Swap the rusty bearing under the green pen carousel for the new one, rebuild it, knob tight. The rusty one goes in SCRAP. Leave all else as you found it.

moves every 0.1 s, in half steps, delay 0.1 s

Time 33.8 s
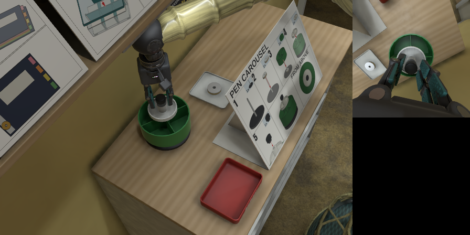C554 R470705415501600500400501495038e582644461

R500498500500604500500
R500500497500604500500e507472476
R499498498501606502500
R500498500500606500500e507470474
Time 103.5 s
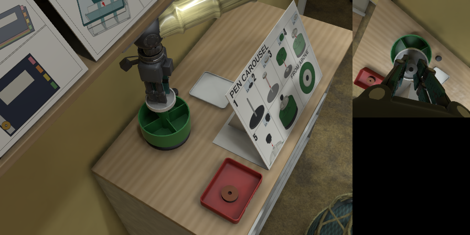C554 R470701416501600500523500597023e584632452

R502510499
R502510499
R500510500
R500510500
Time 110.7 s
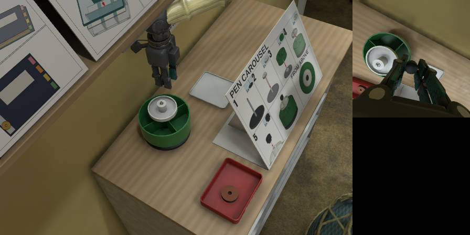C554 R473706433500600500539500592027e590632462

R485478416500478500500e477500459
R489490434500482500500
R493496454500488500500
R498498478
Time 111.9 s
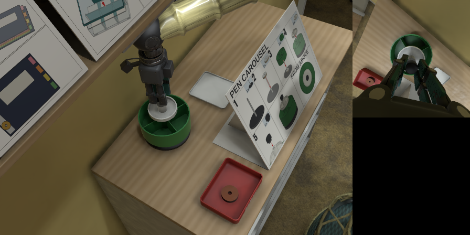C554 R470702416501600500523500597027e584632452

R502508499
R500510500
R500510500
R500510500
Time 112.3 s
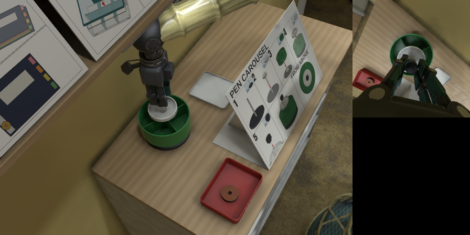C554 R470704416501600500523500597027e584632452

R500506500
R500500500
hold
hold
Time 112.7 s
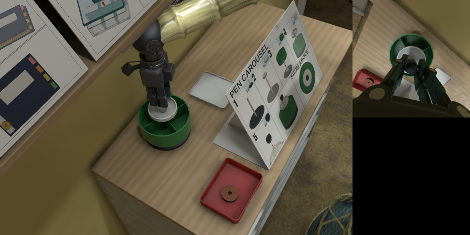C554 R470705416501600500523500597027e584632452

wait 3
R500500500500546500500
R500500500500592500500e507474471
R500500500500608500500
R500500500500610500500e507470461
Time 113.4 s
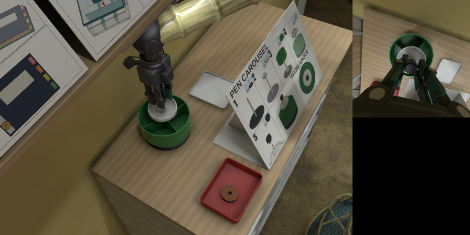C554 R470705416501600500563500578027e585630449

R500500500500610500500
R501498502500608500500e507472455
R501498502501610502500
R501496502502610499500e505476449
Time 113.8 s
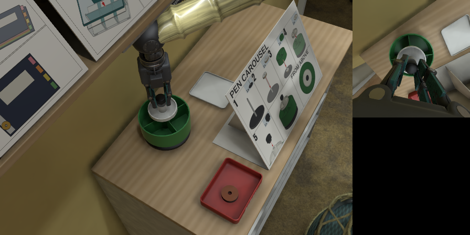C554 R470705415500600499600500505027e586623440

R501494502502610499500
R501492502503600500500e504478448
R501492502502562499500
R501492502500522500500
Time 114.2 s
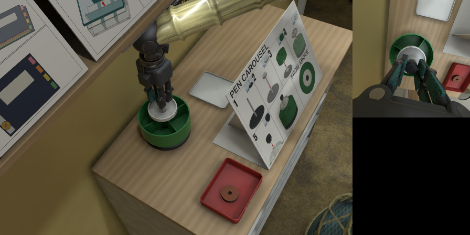C554 R470705416500600500576500435027e587619429

hold
hold
R501494502502498499511
R503494500502488499500
R503494500500450500500
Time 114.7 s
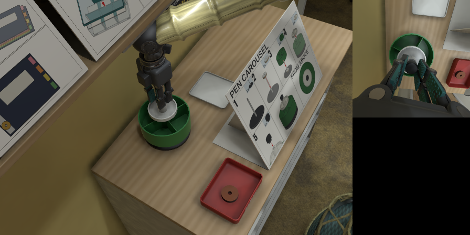C554 R470705416500600500573500432027e587618427

R503494500500412500500e501514546
R501496502500394500500
R501496502500390500500e498524554
R502500499500390500500
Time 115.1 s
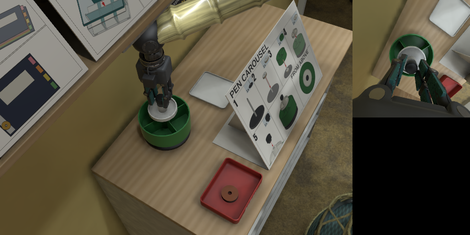C554 R470704416500600500598500481038e586621435

R500502500500392500500e495528548
R499500498500392500500
R500500500500392500500e494530543
R502502499500394500500
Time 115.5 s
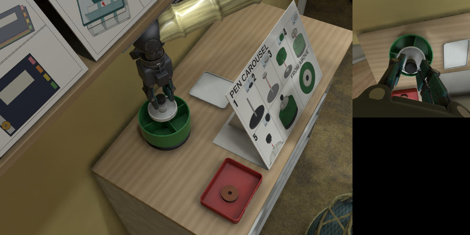C554 R470704416500600500580500560038e586627445

R500502500500394500500e492532538
R499500498500392500500
R500500500500392500500e494532534
R502502499500394500500
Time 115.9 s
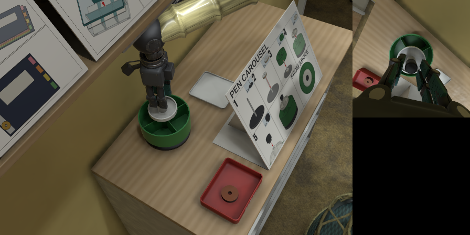C554 R470704416500600500511500599038e584633453

R500502500500394500500e492534528
R500500500500394500500
R500500500500392500500e492530522
R502500499500392500500
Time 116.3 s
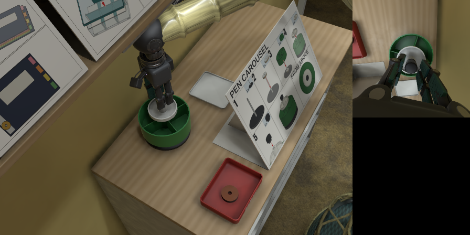C554 R470704416500600500435500576038e583640459

R499502498500392500500e491534520
R500500500500394500500
R500500500500402500481e494526515
R502498499500436500500
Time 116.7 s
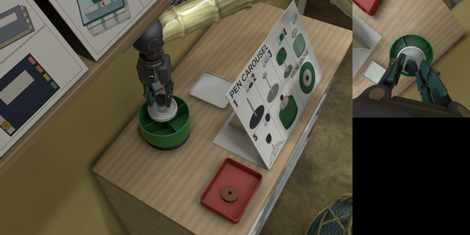C554 R470704416501600500400501504038e581647464

hold
R499500498500532500500
R500500497500580500500e504480489
R500498497500600500500
